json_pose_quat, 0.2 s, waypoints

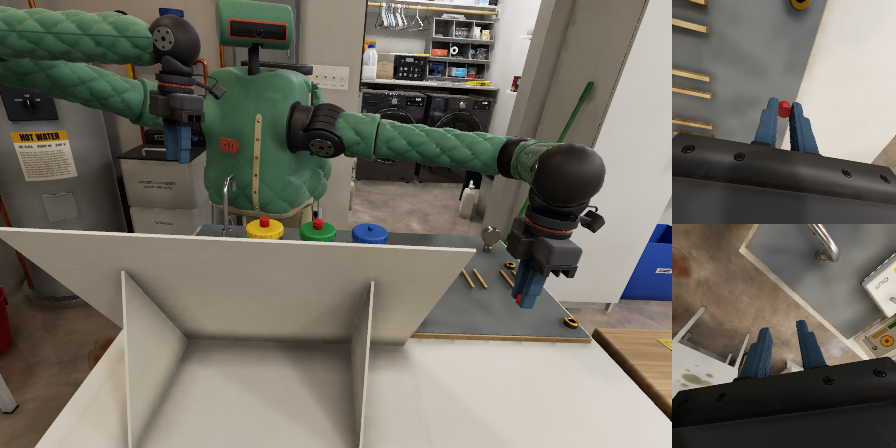R 519 51 1112, 11 -4 -99, 35 94 0, 30. L 593 729 975, 1 0 -100, 96 26 1, 15. Base. Camera 1135 521 1314, -88 -19 -43, -24 97 6
{"right": {"position": [0.519, 0.051, 1.112], "rotation": [0.060, 0.178, 0.982, -0.009], "gripper": 0.030}, "left": {"position": [0.593, 0.729, 0.975], "rotation": [0.003, 0.607, 0.795, 0.002], "gripper": 0.015}, "base": [0.000, 0.000, 0.000]}

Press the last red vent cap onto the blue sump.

{"right": {"position": [0.519, 0.051, 1.111], "rotation": [0.059, 0.179, 0.982, -0.011]}, "left": {"position": [0.595, 0.708, 1.025], "rotation": [0.002, 0.607, 0.795, 0.001], "gripper": 0.000}, "base": [0.000, 0.000, -0.001]}
